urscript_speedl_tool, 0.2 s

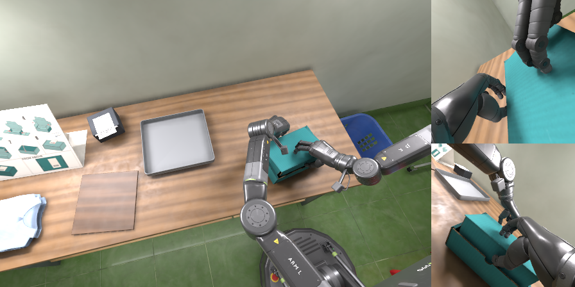R 315 802 324, -30 93 21, -58 -35 73, 49, tips 16 14 125, 24 77 125, 7 79 125, -10 42 58, -21 41 53. L 246 850 446, 9 99 11, -78 14 -61, 22, tips 15 -28 124, 23 -66 125, 6 -65 125, -10 -40 66, -21 -39 60. Base. Camera 910, -2 90 43, 100 3 0

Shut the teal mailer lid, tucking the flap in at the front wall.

speedl(in_tool([0.004, -0.028, 0.011, 0.72, 0.00, 0.03]), a=5) # right
rq_move(123) # right
set_thumb([-0.002, -0.021, 0.001]) # right
set_index([0.001, 0.017, 0.001]) # right
set_middle([0.001, 0.014, 0.003]) # right
set_ring([0.000, 0.000, 0.000]) # right
set_little([0.000, 0.000, 0.000]) # right
speedl(in_tool([0.000, 0.001, 0.002, 0.00, 0.00, 0.00]), a=5) # left
rq_move(193) # left
set_thumb([0.000, 0.000, 0.000]) # left
set_index([0.000, 0.000, 0.000]) # left
set_middle([0.000, 0.000, 0.000]) # left
set_ring([0.000, 0.000, 0.000]) # left
set_little([0.000, 0.000, 0.000]) # left
set_base([0.000, 0.000, 0.00])
